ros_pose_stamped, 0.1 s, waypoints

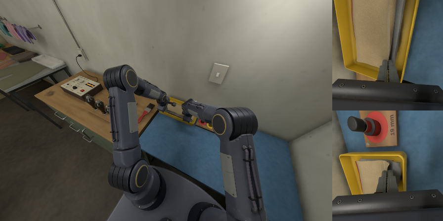R 564 121 876, 38 0 -93, -93 0 -38, 2. L 564 315 877, 38 0 -93, -93 0 -38, 2. Base. Camera 43 38 1539, 58 31 -76, 47 -88 0
right_pose: {position: {x: 0.5645, y: 0.1215, z: 0.8761}, orientation: {x: -0.695, y: 0.693, z: -0.137, w: 0.134}}
right_gripper: {position: 0.0021}
left_pose: {position: {x: 0.5641, y: 0.3153, z: 0.8774}, orientation: {x: -0.693, y: 0.695, z: -0.137, w: 0.134}}
left_gripper: {position: 0.0021}
base: {forward: 0.0000, left: 0.0000, turn_left: 0.000}

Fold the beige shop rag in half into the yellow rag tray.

right_pose: {position: {x: 0.5646, y: 0.1215, z: 0.8764}, orientation: {x: -0.694, y: 0.693, z: -0.136, w: 0.137}}
right_gripper: {position: 0.0161}
left_pose: {position: {x: 0.5642, y: 0.3154, z: 0.8776}, orientation: {x: -0.696, y: 0.692, z: -0.135, w: 0.138}}
left_gripper: {position: 0.0161}
base: {forward: 0.0000, left: -0.0005, turn_left: 0.000}
